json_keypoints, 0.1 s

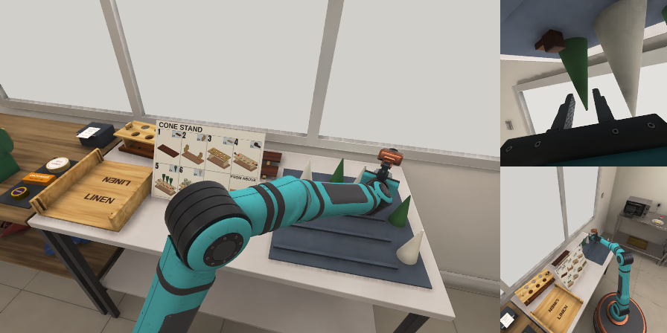R 816 -617 100, 91 -33 -24, 34 94 0, 32. Camera -16 -319 700, 77 18 -61, 24 -97 1
{"arm": {"points": [706.4, -576.6, 128.6, 806.8, -641.2, 99.7, 824.7, -592.2, 99.8]}}

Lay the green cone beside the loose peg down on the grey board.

{"arm": {"points": [721.9, -582.5, 116.5, 822.9, -645.1, 87.4, 839.5, -599.9, 87.5]}}
